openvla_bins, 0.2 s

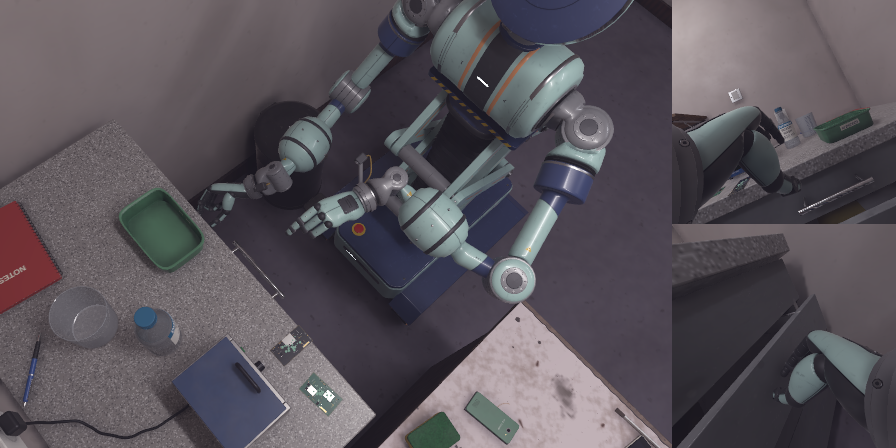R -339 -11 1490, -52 85 11, -84 -53 13, 10, tips 15 29 124, 15 65 126, 6 44 74, -10 40 66. L -76 9 1212, -74 49 46, 44 -15 88, 40, tips 15 -9 125, 15 -84 126, 6 -44 74, -10 -40 66. Camera 1438, 10 -38 -92

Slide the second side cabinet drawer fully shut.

118 136 124 128 128 128 34 128 128 128 128 128 128 128 128 128 128 128 128 128 128 128 128 128 128 106 128 128 128 128 128 128 128 128 128 128 128 128
